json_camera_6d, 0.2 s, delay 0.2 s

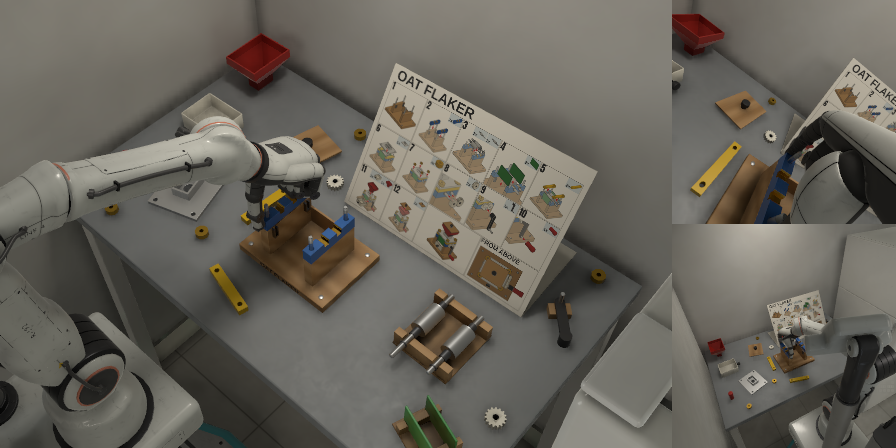R -95 -42 1489, 2 61 79, 68 -59 44, 75, tips 22 2 177, 22 132 178, 9 64 89, -14 60 80, -31 60 72. Base. Camera 2101, -2 -63 -78
{"arm": {"position": [-0.095, -0.042, 1.489], "rotation": [-0.734, -0.526, 0.429, 0.678, -0.589, 0.440], "gripper": 0.075, "thumb": [0.022, 0.002, 0.177], "index": [0.022, 0.132, 0.178], "middle": [0.009, 0.064, 0.089], "ring": [-0.014, 0.060, 0.080], "little": [-0.031, 0.060, 0.072]}, "base": [0.000, 0.000, 0.000]}

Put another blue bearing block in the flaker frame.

{"arm": {"position": [-0.095, -0.042, 1.492], "rotation": [-0.734, -0.526, 0.429, 0.678, -0.590, 0.437], "gripper": 0.060, "thumb": [0.025, 0.036, 0.176], "index": [0.024, 0.097, 0.178], "middle": [0.009, 0.064, 0.089], "ring": [-0.014, 0.060, 0.079], "little": [-0.031, 0.060, 0.072]}, "base": [0.000, 0.000, 0.000]}
